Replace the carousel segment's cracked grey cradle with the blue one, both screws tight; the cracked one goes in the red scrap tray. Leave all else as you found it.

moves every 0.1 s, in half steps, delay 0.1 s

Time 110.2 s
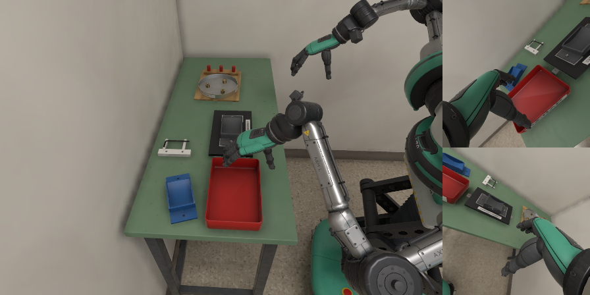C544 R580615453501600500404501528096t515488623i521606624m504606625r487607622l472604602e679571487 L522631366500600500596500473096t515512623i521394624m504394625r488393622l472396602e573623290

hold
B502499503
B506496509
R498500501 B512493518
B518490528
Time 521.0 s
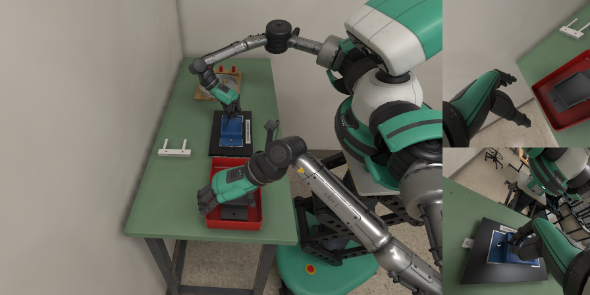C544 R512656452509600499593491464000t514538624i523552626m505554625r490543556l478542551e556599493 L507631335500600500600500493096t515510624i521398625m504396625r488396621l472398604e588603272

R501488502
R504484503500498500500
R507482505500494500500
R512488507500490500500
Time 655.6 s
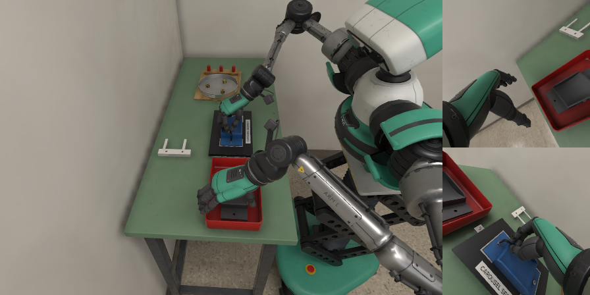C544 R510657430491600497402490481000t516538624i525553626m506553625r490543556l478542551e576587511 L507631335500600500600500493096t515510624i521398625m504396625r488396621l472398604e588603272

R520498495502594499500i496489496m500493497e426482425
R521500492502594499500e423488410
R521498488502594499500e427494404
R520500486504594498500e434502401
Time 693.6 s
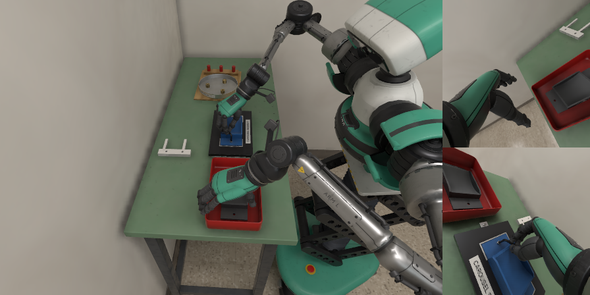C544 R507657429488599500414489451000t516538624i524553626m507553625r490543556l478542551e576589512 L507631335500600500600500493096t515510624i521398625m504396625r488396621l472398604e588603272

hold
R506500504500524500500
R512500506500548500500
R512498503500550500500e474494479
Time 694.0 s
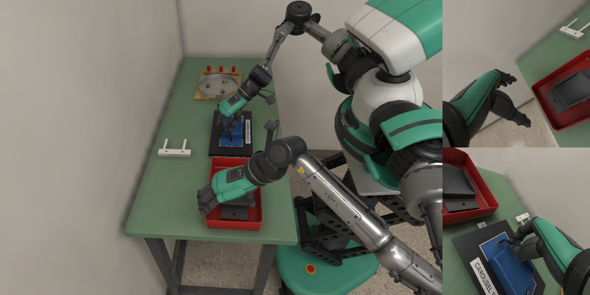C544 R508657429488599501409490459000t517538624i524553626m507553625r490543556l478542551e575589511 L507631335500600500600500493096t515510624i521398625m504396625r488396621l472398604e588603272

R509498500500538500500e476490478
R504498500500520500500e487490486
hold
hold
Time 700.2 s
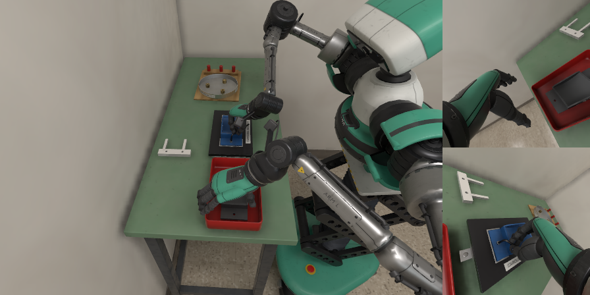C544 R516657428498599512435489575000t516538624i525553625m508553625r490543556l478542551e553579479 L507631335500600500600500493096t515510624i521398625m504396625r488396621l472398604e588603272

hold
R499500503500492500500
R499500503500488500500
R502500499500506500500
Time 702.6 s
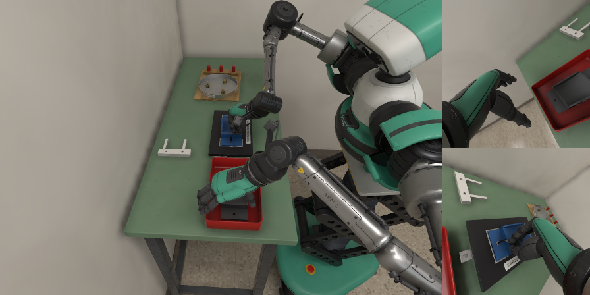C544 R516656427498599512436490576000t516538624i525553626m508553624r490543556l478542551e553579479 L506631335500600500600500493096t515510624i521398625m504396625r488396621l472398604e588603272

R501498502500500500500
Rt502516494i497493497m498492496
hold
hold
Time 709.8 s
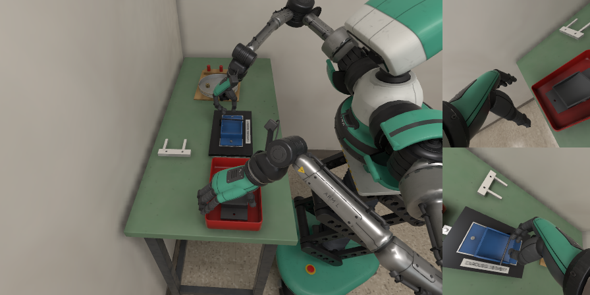C544 R509648447529596500406529518020t515529624i524564626m507564625r490540566l479539560e574580507 L507631335500600500600500493096t515510624i521398625m504396625r488396621l472398604e588603272

R501500493503400474500
R503502492508400476500e464510471
R505502491514400478500
R506500490517400481500
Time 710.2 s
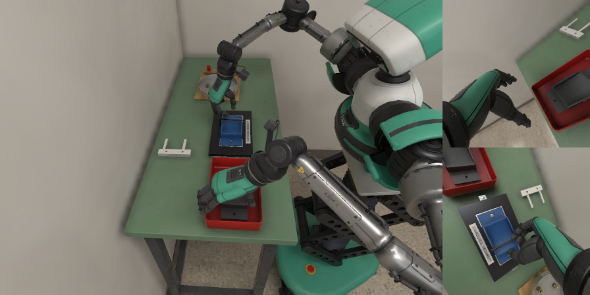C544 R509648446538588528425547453020t515529624i524564626m507564625r490540566l479539560e568583504 L507631335500600500600500493096t515510624i521398625m504396625r488396621l472398604e588603272

R508500489519402484500e465498459
R510512493522410490500e474494466
R509524496520424495500e481498474
R506534499512454497500
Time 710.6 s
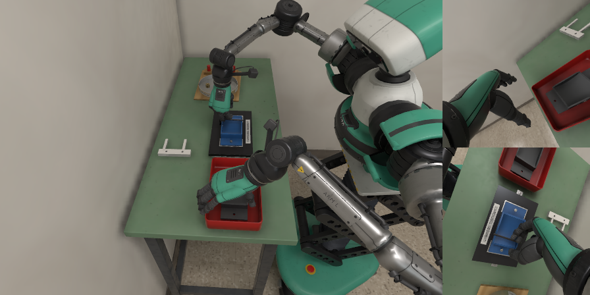C544 R510648446516578561479563425020t515529624i524564626m507564625r490540566l479539560e561583495 L506631335499600500600501493096t515510624i521398625m504396625r488396621l472398604e588603272

R500532500504482498500
R500524500
hold
hold
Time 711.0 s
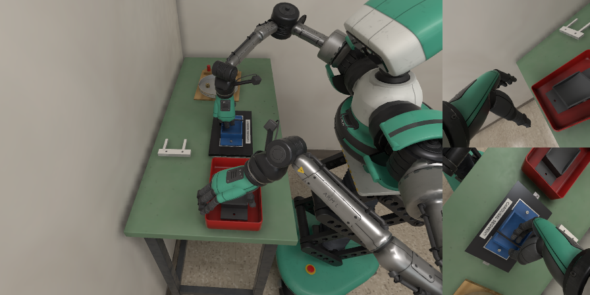C544 R510655446504574567496567426020t515529624i524564626m507564625r490540566l479539560e559585494 L506631335500600500600500493096t515510624i521398625m504396625r488396621l472398604e588603272

hold
hold
hold
hold
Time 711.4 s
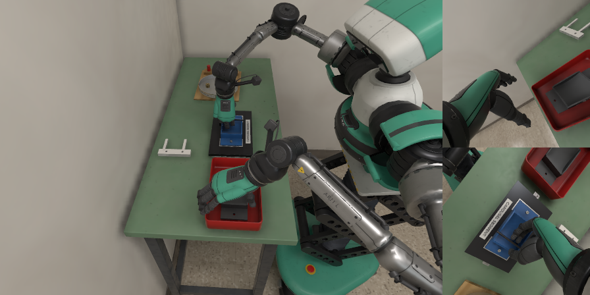C544 R510655446504574567496567426020t515529624i524564626m507564625r490540566l479539560e559585494 L507631335500600500600500493096t515510624i521398625m504396625r488396621l472398604e588603272

hold
hold
hold
hold
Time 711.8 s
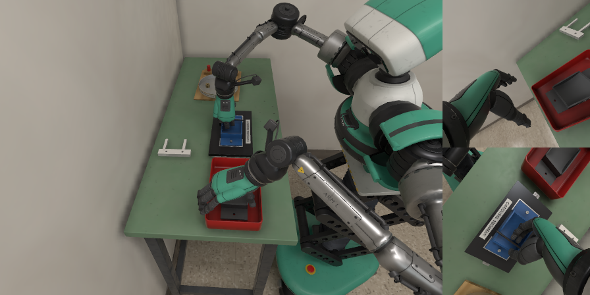C544 R510655446504575567496567426020t515529624i524564626m507564625r490540566l479539560e559585494 L507631335500600500600500493096t515510624i521398625m504396625r488396621l472398604e588603272

R500504500501502502500t500504500i500496500m500496500
R500508500501506502500t500506499i499496499m499497499r500500499l500500499
R500512500500508500500t500501500i500498500m500498500r499500500
R498514501500510500500t500503499i499498499m500498499r499500500
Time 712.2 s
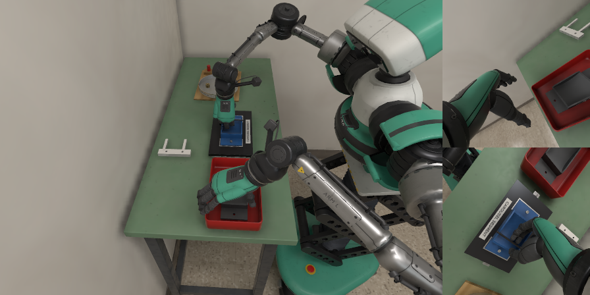C544 R510656446505574567494567426015t515532624i524562625m507562625r490540566l479539560e559585494 L507631335500600500600500493096t515510624i521398625m504396625r488396621l472398604e588603272

R498512501500508500500t501510497i499494499m500494498r500500498l500500498
R500508500t500500501i500499500m500499500r501500500l501500500
R500504500500502500500t500505499i500498499m499498499r501500499l501500499
Rt499494502i501503501m500503502r500500502l500500501
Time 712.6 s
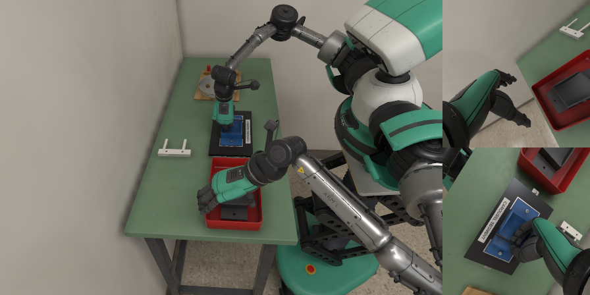C544 R510658446509574566490567426004t516538622i523557624m506558624r490540565l478539558e558587493 L507631335500600500600500493096t515510624i521398625m504396625r488396621l472398604e588603272

Rm500502501l500500501
hold
hold
Rt500503500i500497500m500497500
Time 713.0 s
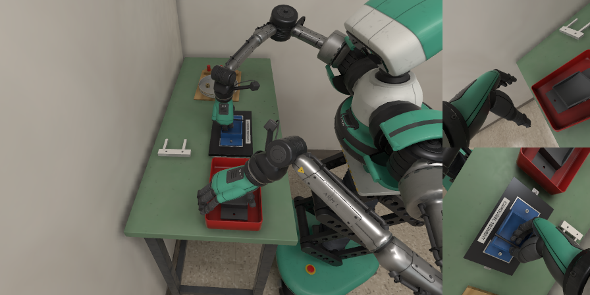C544 R510659446509574566490567427012t515533624i524560625m506561625r490540566l479539559e558587493 L507631335500600500600500493096t515510624i521398625m504396625r488396621l472398604e588603272

Rt500506500i500495500m500495500
Ri500495500m500495500
Rt500505500i500494500m500495500
Ri500494500m500495500
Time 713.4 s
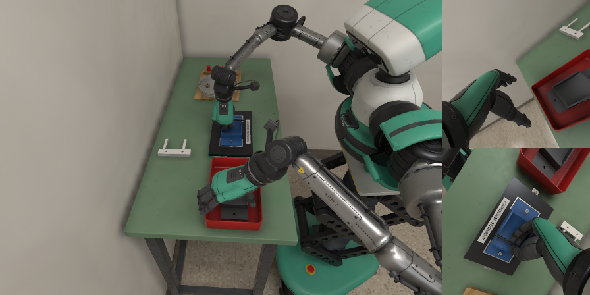C544 R510659446509574566490567427005t515537625i524556626m506557625r490540566l479539559e558587493 L507631335500600500600500493096t515510624i521398625m504396625r488396621l472398604e588603272

Rt500502499i499499499m500499499
Rt501504499i499499499m500499499r500500498l500500499
Rr500500497l500500498
Rt501504499
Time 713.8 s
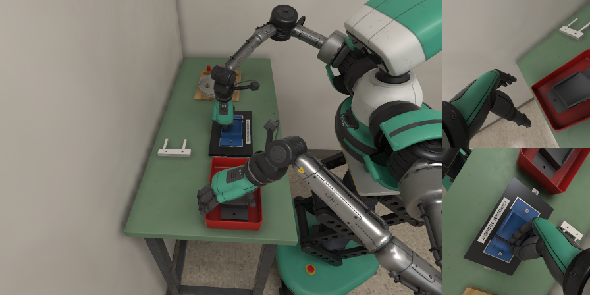C544 R510659446509574566490567427003t515537625i524554626m506555625r490540566l479539559e558587493 L507631335500600500600500493096t515510624i521398625m504396625r488396621l472398604e588603272

Rr500501498
hold
hold
hold
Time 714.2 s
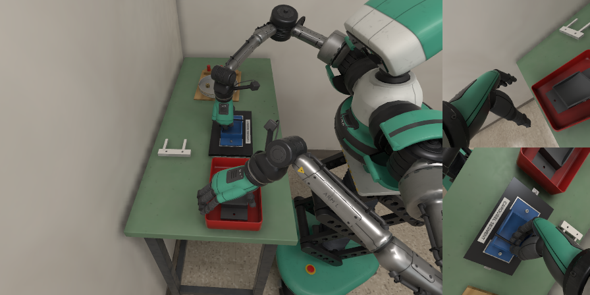C544 R510659446509574566490567427003t515538625i524555626m507555626r490541563l478539558e558587493 L507631335500600500600500493096t515510624i521398625m504396625r488396621l472398604e588603272

hold
hold
Rt500503499r500500499l501501499
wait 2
R500494500t500504499m500498499l500500499
R500490500t500505499i500497499m500497499r500500499
R500484500l500500499
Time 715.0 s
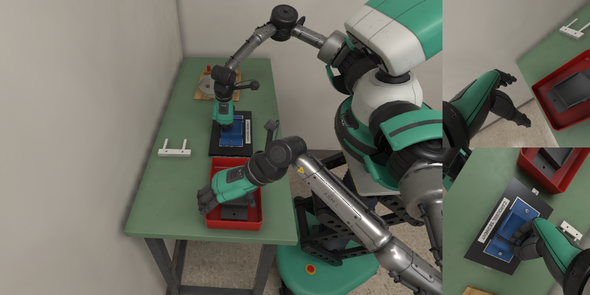C544 R510658446509574566490567427003t515538625i524555626m507555626r490541562l479540556e558587493 L507631335500600500600500493096t515510624i521398625m504396625r488396621l472398604e588603272

R502478499r500500499
R502470499
R500468500
R500478500
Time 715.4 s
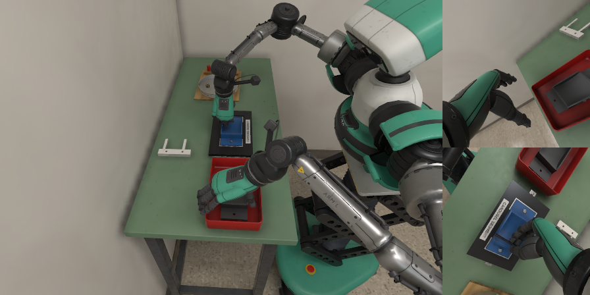C544 R510653446509574566490567426002t515538625i524555626m507555626r490541561l479540556e559585493 L507631335500600500600500493096t515510624i521398625m504396625r488396621l472398604e588603272

hold
hold
hold
R501476502t501507498i499497499m499497498r500501499l500500499e503486496
R501454502e508476498
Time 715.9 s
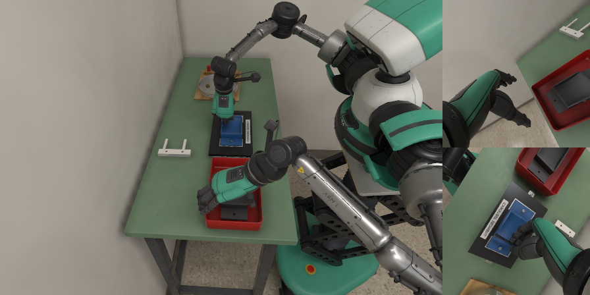C544 R510651446509574566490567426002t515538625i524555626m507555626r490541561l479540556e559584493 L507631335500600500600500493096t515510624i521398625m504396625r488396621l472398604e588603272

R502464499r500501498l500501498
R502488499
hold
hold
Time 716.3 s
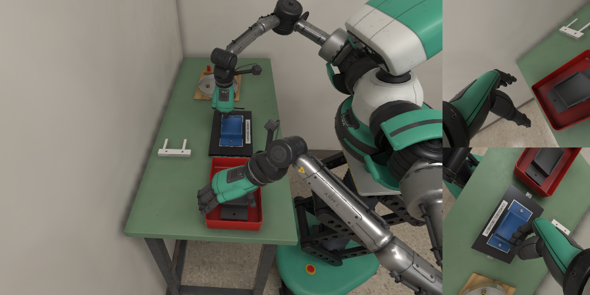C544 R510645446509574566489567426002t515538625i524555626m506555625r490542559l478541554e560581493 L507631335500600500600500493096t515510624i521398625m504396625r488396621l472398604e588603272

hold
R500498500
B501500504
B503500516
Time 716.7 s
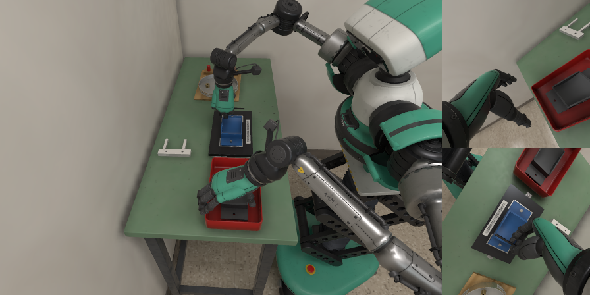C544 R510645446509574566489567427002t515538625i524555626m506555625r490542559l478541553e560581493 L507631335500600500600500493096t515510624i521398625m504396625r488396621l472398604e588603272

B507500533
B510500548
B512500559
B513500565
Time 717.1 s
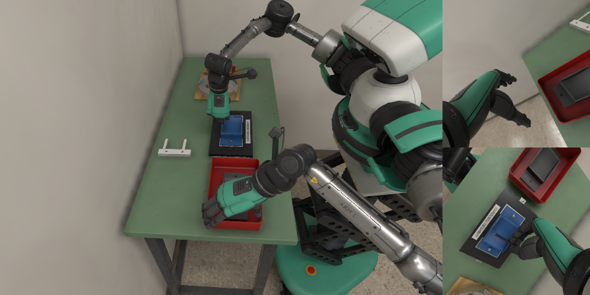C544 R503645435503574567496567426002t515538625i524555626m506555625r490542559l478541553e549581487 L510631325500600500600500502096t515510624i521398625m504396625r488396621l472398604e597603269

B513500566
B512501561
B510500550
B507500536
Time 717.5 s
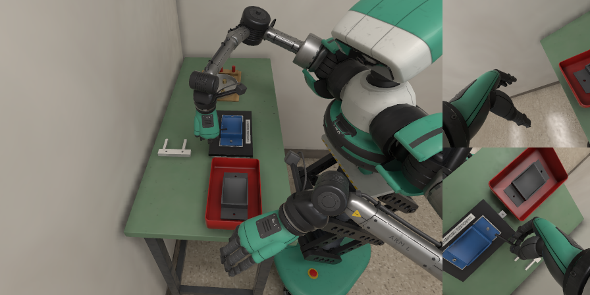C544 R492645411490574566510567426002t515538625i524555626m506555625r490542559l478541553e528581470 L520631304500600500598500521096t515510624i521398625m504396625r488396621l472398604e616603266

B504500519
hold
hold
hold
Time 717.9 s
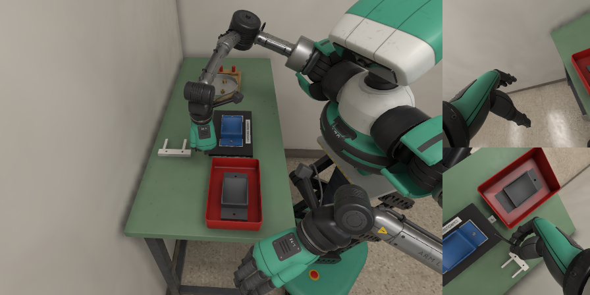C544 R490645402486574566515567427002t515538625i524555626m506555625r490542559l478541553e521581464 L525631296500600500596500527096t515510624i521398625m504396625r488396621l472398604e623603266

hold
R489488510488502499500
R474478524475506494500
R450476549451510490500
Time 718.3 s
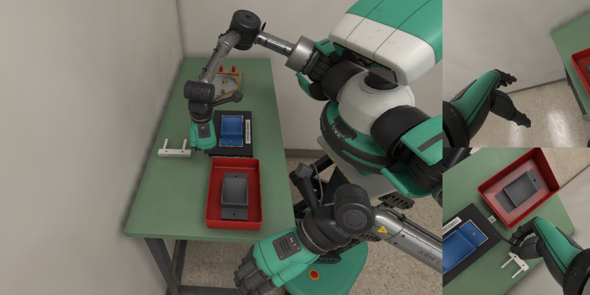C544 R489644402486576563515565425002t515538625i524555626m506555625r490542559l478541553e521581466 L525631296500600500596500527096t515510624i521398625m504396625r488396621l472398604e623603266

R430484567432514488500
R419492579421518489500e544562605
R417496580416518492500e547562588
R419500579418518495500e544560568
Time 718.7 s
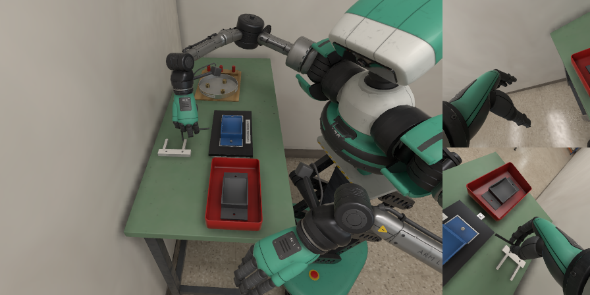C544 R476641414498597524510524403002t515538625i524555626m506555625r490542559l478541553e528591486 L525631297500600500596500527096t515510624i521398625m504396625r488396621l472398604e623603266

R424508577421518498500e530554543
R439530563437514499500
R457554541458510500500
R477580518479506502500e498554496
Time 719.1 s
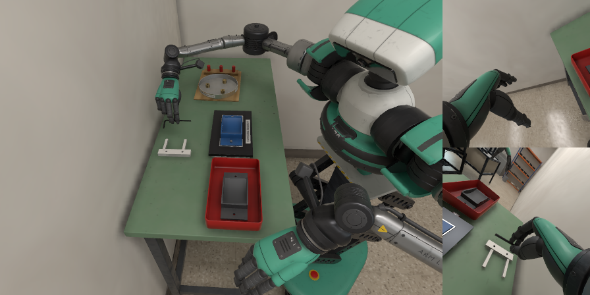C544 R461644427499595469498469405002t515538625i524555626m506555625r490542559l478541553e535603496 L525631297500600500596500527096t515510624i521398625m504396625r488396621l472398604e623603266

R493592503e499558494
R500576500e498546492
R502548499500500500500
R502522499
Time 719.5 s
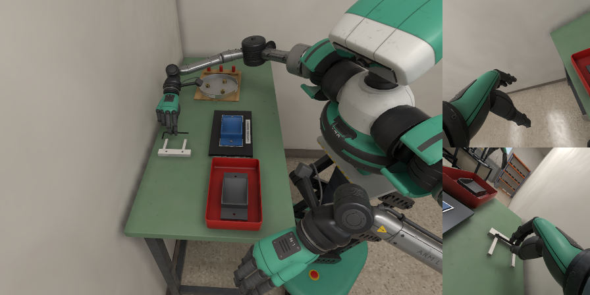C544 R458661429498591460495460409002t515538625i524555626m506555625r490542559l478541553e535614495 L525631297500600500596500527096t515510624i521398625m504396625r488396621l472398604e623603266

hold
hold
Ri499496499m500498500
hold
